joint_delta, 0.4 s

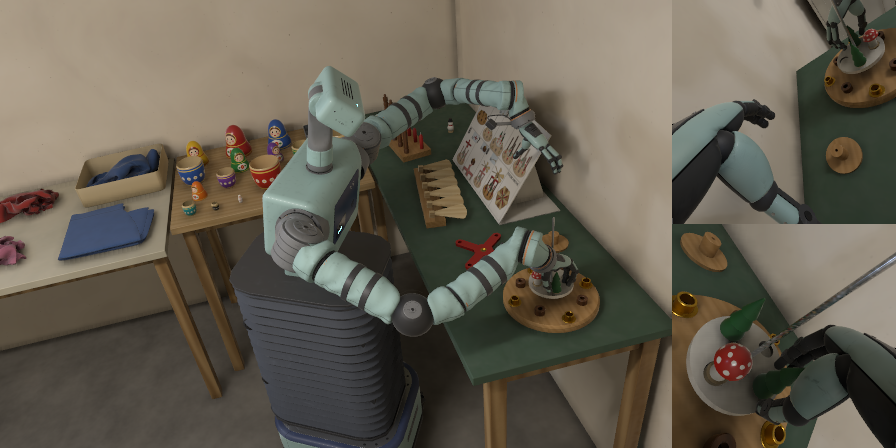R joints 74 30 -42 75 79 -77 24, 653 -33 884, 6 2 -100, 71 70 6, 35, tips 12 15 104, 18 63 106, 4 63 105. L joints 80 82 -50 100 116 -77 29, 570 278 1023, 0 0 -100, -85 52 0, 81, tips 13 26 94, 18 -104 94, 3 -104 96. Torso joints 180. Base. Camera 674 -1178 1897, -37 74 -57, 93 34 -16

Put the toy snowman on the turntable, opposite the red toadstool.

R524509506508525470520499t500500500i500500500m500500500 L493554502559491509565500t500489507i500510507m500513509 B500500500
